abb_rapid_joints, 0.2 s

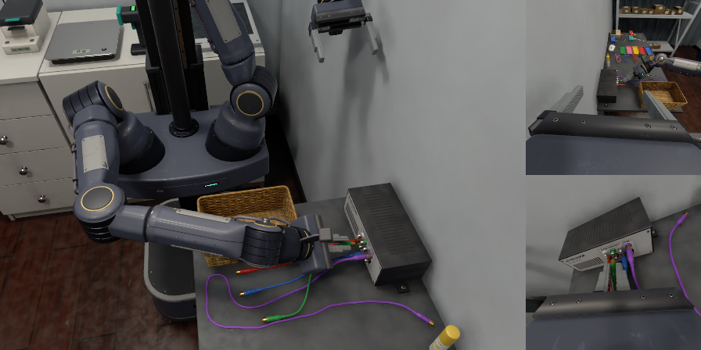R joints -9 94 70 58 133 -45 -31, 472 329 848, -19 83 -52, 94 1 -34, 10. L joints 70 -42 -29 119 47 88 73, 157 399 1124, 90 2 -43, -1 -100 -7, 110. Torso joints 424. Camera 900 77 1571, -67 12 -73, 17 98 0
T_ROB_R: MoveAbsJ [-8.6,94.3,70.0,57.8,133.3,-45.4,-31.4], vmax, fine, tool0;
T_ROB_R: g_MoveTo 9.6;
T_ROB_L: MoveAbsJ [69.7,-41.8,-29.1,119.2,46.7,88.4,73.3], vmax, fine, tool0;
T_ROB_L: g_MoveTo 110.0;
Set_torso [423.5];

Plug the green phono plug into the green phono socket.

T_ROB_R: g_MoveTo 0.0;
